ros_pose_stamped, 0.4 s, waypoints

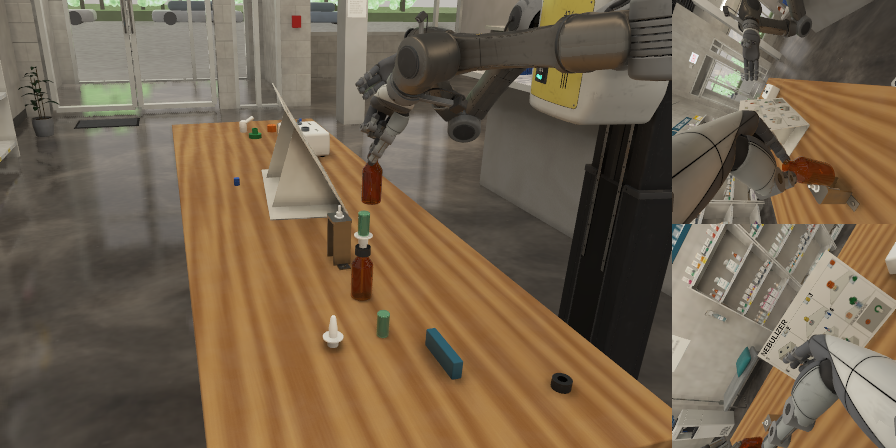R 477 -158 325, 39 91 -17, 80 -42 -44, 104, tips 9 -10 133, 25 112 135, 7 113 135, -11 113 131. L 560 189 225, 38 -10 -92, 8 99 -7, 6, tips 16 -34 134, 17 -63 135, 7 -49 67, -11 -46 60. Base. Camera 752 1196 500, -11 -92 -38, -99 12 1
right_pose: {position: {x: 0.4767, y: -0.1577, z: 0.3246}, orientation: {x: -0.716, y: -0.264, z: -0.443, w: 0.469}}
right_gripper: {position: 0.1037}
right_thumb: {thumb_x: 0.0088, thumb_y: -0.0100, thumb_z: 0.1331}
right_index: {index_x: 0.0249, index_y: 0.1123, index_z: 0.1349}
right_middle: {middle_x: 0.0065, middle_y: 0.1127, middle_z: 0.1353}
right_ring: {ring_x: -0.0114, ring_y: 0.1131, ring_z: 0.1313}
left_pose: {position: {x: 0.5604, y: 0.1888, z: 0.2254}, orientation: {x: 0.032, y: 0.979, z: -0.042, w: 0.197}}
left_gripper: {position: 0.0058}
left_thumb: {thumb_x: 0.0158, thumb_y: -0.0340, thumb_z: 0.1339}
left_index: {index_x: 0.0173, index_y: -0.0628, index_z: 0.1354}
left_middle: {middle_x: 0.0070, middle_y: -0.0490, middle_z: 0.0674}
left_ring: {ring_x: -0.0109, ring_y: -0.0465, ring_z: 0.0602}
base: {forward: 0.0000, left: 0.0000, turn_left: 0.000}

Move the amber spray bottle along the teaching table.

right_pose: {position: {x: 0.4769, y: -0.1578, z: 0.3245}, orientation: {x: -0.716, y: -0.264, z: -0.444, w: 0.469}}
right_thumb: {thumb_x: 0.0088, thumb_y: -0.0099, thumb_z: 0.1331}
left_pose: {position: {x: 0.5026, y: 0.2326, z: 0.1557}, orientation: {x: 0.072, y: 0.978, z: -0.049, w: 0.189}}
left_gripper: {position: 0.0000}
left_thumb: {thumb_x: 0.0178, thumb_y: -0.0510, thumb_z: 0.1289}
left_index: {index_x: 0.0193, index_y: -0.0458, index_z: 0.1294}
left_middle: {middle_x: 0.0069, middle_y: -0.0481, middle_z: 0.0678}
left_ring: {ring_x: -0.0109, ring_y: -0.0457, ring_z: 0.0609}
base: {forward: -0.0007, left: -0.0001, turn_left: 0.000}
